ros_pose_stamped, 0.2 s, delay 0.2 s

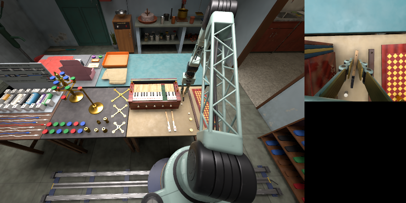R 749 -387 34, 0 0 -100, -41 -91 0, 22. Base. Camera 50 189 1000, 56 -17 -81, -28 -96 0
pose: {position: {x: 0.7491, y: -0.3869, z: 0.0342}, orientation: {x: 0.977, y: -0.212, z: -0.001, w: 0.002}}
gripper: {position: 0.0220}
base: {forward: 0.0000, left: 0.0000, turn_left: 0.000}

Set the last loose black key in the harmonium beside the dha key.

pose: {position: {x: 0.7489, y: -0.3869, z: 0.0339}, orientation: {x: 0.977, y: -0.212, z: 0.000, w: 0.002}}
gripper: {position: 0.0000}
base: {forward: 0.0000, left: -0.0002, turn_left: 0.000}
